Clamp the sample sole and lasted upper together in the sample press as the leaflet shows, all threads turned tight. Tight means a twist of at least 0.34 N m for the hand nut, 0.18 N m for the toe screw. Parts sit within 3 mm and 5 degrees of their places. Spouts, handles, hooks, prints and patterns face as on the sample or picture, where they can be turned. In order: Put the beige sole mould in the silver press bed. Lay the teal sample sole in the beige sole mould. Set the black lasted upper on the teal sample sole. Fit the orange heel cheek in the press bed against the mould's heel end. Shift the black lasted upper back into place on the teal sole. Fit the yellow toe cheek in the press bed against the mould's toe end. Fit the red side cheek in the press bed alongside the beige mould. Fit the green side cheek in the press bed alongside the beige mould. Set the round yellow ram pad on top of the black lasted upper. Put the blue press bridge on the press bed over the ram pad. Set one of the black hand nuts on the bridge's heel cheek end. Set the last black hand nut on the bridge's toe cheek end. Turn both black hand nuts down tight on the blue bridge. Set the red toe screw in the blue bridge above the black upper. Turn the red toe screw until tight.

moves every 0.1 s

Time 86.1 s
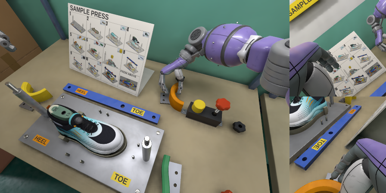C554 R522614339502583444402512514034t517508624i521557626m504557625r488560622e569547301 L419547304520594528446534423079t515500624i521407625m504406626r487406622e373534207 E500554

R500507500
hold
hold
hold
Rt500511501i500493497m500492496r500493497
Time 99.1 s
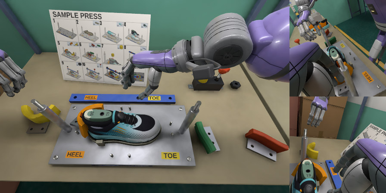C554 R492572308461591485422475557034t515522624i521571625m504572625r487572621e600531284 L407571305509596473402513512034t516492624i521443625m504443625r487440622e373529251 E500554

R555483498507509499500 L495514501497520505500e509497525
R554484499506509498500 L496514501497519505500
R555484500506508497500 L495514501497520506500
R554485501505508496500 L495515500497520506500
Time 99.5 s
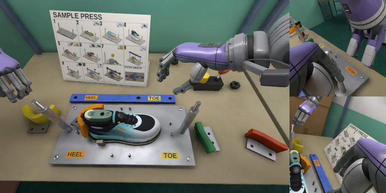C554 R515566308462592498429472564034t515522624i521571625m504572625r487572621e615530262 L405577305494594468408507538034t516492624i521443625m504443625r487440622e377529261 E500554

R553484501505507495500 L495514500498519506500
R552484500504507495500 L495514500498519505500
R554484500504507495500 L495514500498520505500
R554483499505508495500 L496514500499520506500
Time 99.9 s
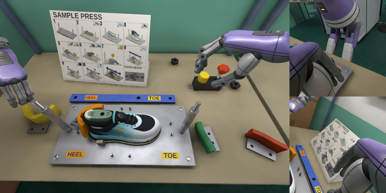C554 R537559309468594508434472569034t515522624i521571625m504572625r487572621e622529241 L402583305478592469421502562034t516492624i521443625m504443625r487440622e381530268 E500554

R554483497505508495500 L496514500500520506500e507499512
R553483495506508496500e500508453 L496514499500520506500e507496511
R552483493506508496500 L496513499500520506500e507492511
R551483492507509496500 L495513499500520505500e506489508
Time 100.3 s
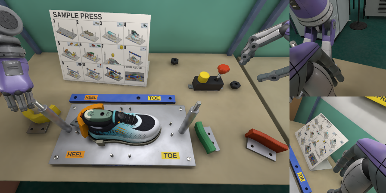C554 R559552307475595520441469574034t515522624i521571625m504572625r487572621e622531220 L400589305463590477442497582034t516492624i521443625m504443625r487440622e383529272 E500554

R548485492506508497500 L495513499500519505500
R537489494504506498500 L495514499501519505500
R525492497503504498500 L495515499501520505500
R512496499 L495514499501520505500
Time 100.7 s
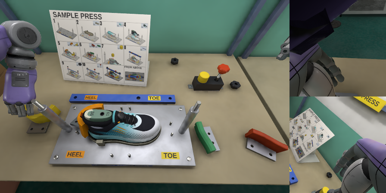C554 R573547305480594528446466577034t515522624i521571625m504572625r487572621e620534209 L397594305452587490468493594034t516492624i521443625m504443625r487440622e385528274 E500554

L495514498502519505500
L495518498502519505500
R500500500 L495523498502518505500
L496523499501512503500e503505504
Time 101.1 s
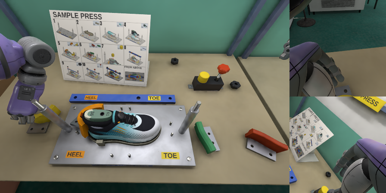C554 R573547305480594528446466577034t515522624i521571625m504572625r487572621e620534208 L395602305445583506493489599034t516492624i521443625m504443625r487440622e385530275 E500554

L498521499501506501500
L500513500
hold
hold
L500500500
